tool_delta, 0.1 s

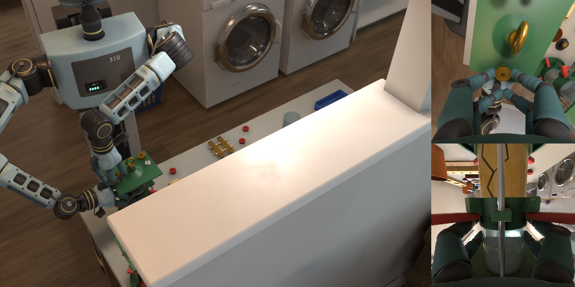R -280 1188 989, 81 21 55, -56 0 83, 68, tips 19 -42 131, 19 43 131, -19 38 131, -19 -38 131. L -331 1103 946, 0 100 0, 78 0 -62, 19, tips 18 17 130, 19 -18 131, -19 -6 126, -19 6 126. Base. Camera 1343, -1 71 70, 100 2 0

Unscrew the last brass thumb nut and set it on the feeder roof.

R500500500500500500485t499534494i503451482m503454482r503546483 L503511498500500428485t500486495i500522491m500508496r500492496 B500500500
